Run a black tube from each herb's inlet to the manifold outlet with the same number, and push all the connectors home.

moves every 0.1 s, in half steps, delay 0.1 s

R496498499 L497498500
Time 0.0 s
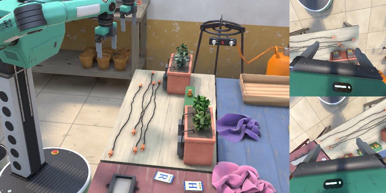C530 R457674651501600500545500589110e396610581 L476682760500600500545500589110e433633843

B503499500
B511498499
R500500497 B522496498
B533494497
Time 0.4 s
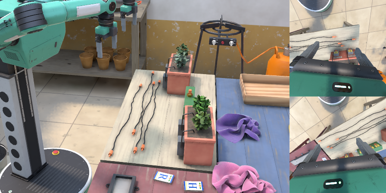C530 R458673650501600500545500589110e398610580 L477681759500600500546500589110e435633842

B541491497
B548490496
B553489496
B556489496
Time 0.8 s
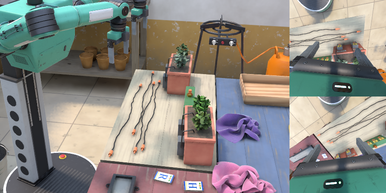C530 R476674634500600500547500588110e414611565 L496682743500600500547500589110e454633826

B556489496
B554489496
L494498501 B549490496
B542491496
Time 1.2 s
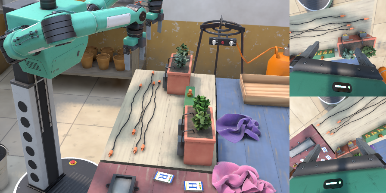C530 R492674620500600500547500588110e427610553 L513682729499600500547500588110e470633814

B534493497
B524495498
B513498499
hold
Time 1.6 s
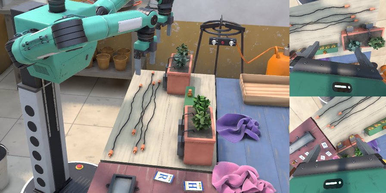C530 R502674610500600500548500588110e438610543 L523682718499600500548500588110e483634803

hold
hold
hold
hold
